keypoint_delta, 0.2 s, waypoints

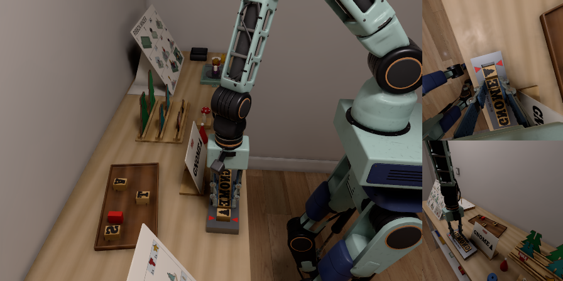R 54 642 660, 0 100 0, -100 0 6, 33. Base. Camera 1489, 2 57 82, 100 -3 0

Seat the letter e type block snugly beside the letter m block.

R500502504469500504532500500 B500500500
